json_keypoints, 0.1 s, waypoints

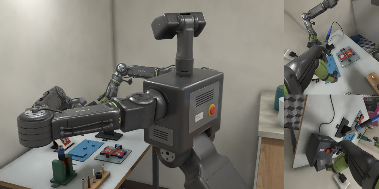R 638 -125 117, 71 41 -57, -71 41 -58, 46, tips 15 14 124, 19 72 124, 4 79 126, -12 80 122, -27 82 109. L 357 187 150, -9 -17 -98, -31 94 -13, 40, tips 15 -9 115, 15 -85 117, 6 -43 74, -10 -40 66, -22 -39 60. Base. Camera -571 893 657, 63 -71 -30, -75 -66 -1
{"right": {"points": [552.9, -174.3, 185.7, 661.2, -138.5, 135.8, 614.5, -111.4, 97.6], "thumb": [15.3, 14.2, 124.2], "index": [18.8, 71.8, 124.3], "middle": [3.9, 78.9, 125.7], "ring": [-12.3, 80.1, 121.7], "little": [-27.3, 81.5, 109.3]}, "left": {"points": [368.3, 207.6, 268.2, 348.1, 215.8, 146.4, 366.4, 159.2, 154.4], "thumb": [15.1, -8.9, 115.1], "index": [14.9, -84.7, 116.5], "middle": [6.4, -43.1, 74.0], "ring": [-9.7, -40.0, 65.7], "little": [-21.7, -39.2, 59.8]}, "base": [0.0, 0.0, 0.000]}

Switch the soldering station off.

{"right": {"points": [553.9, -174.7, 178.2, 664.1, -140.9, 129.5, 613.8, -112.0, 88.0], "thumb": [15.1, 14.5, 124.4], "index": [21.4, 83.7, 125.3], "ring": [-12.4, 79.8, 121.7], "little": [-27.2, 82.8, 109.3]}, "left": {"points": [369.9, 206.9, 267.9, 349.5, 215.1, 146.1, 367.8, 158.6, 154.0], "thumb": [15.0, -8.8, 115.1], "index": [14.9, -84.6, 116.6], "middle": [6.7, -43.1, 73.2], "ring": [-9.8, -39.7, 64.9], "little": [-21.6, -39.2, 59.9]}, "base": [0.2, 0.0, 0.000]}
